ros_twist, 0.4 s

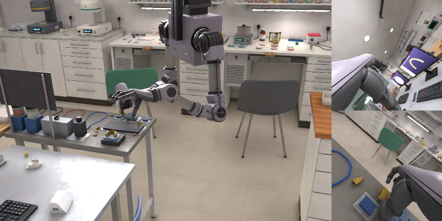R 304 -398 23, 7 -2 -100, -55 -84 -2, 28, tips 16 16 110, 23 75 109, 5 43 74, -11 41 66, -27 38 59. L 559 337 376, 80 19 -57, -60 25 -76, 96, tips 15 12 123, 26 -105 124, 5 -106 125, -16 -106 122, -40 -102 103. Base. Camera 989 1619 958, -41 -82 -40, -89 46 -3

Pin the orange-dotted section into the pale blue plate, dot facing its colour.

right_twist: {linear: {x: -0.001, y: -0.003, z: -0.038}, angular: {x: -0.01, y: -0.02, z: -0.08}}
right_gripper: {position: 0.029}
right_thumb: {thumb_x: 0.000, thumb_y: -0.009, thumb_z: -0.004}
right_index: {index_x: 0.000, index_y: 0.013, index_z: 0.003}
right_middle: {middle_x: 0.000, middle_y: 0.000, middle_z: 0.005}
right_ring: {ring_x: 0.000, ring_y: -0.001, ring_z: 0.003}
right_little: {little_x: 0.000, little_y: 0.001, little_z: 0.005}
left_twist: {linear: {x: 0.000, y: 0.000, z: 0.000}, angular: {x: 0.00, y: 0.00, z: 0.00}}
left_gripper: {position: 0.096}
left_thumb: {thumb_x: 0.000, thumb_y: 0.000, thumb_z: 0.000}
left_index: {index_x: 0.000, index_y: 0.000, index_z: 0.000}
left_middle: {middle_x: 0.000, middle_y: 0.000, middle_z: 0.000}
left_ring: {ring_x: 0.000, ring_y: 0.000, ring_z: 0.000}
left_little: {little_x: 0.000, little_y: 0.000, little_z: 0.000}
cmd_vel: {linear: {x: 0.000, y: 0.000}, angular: {z: 0.000}}
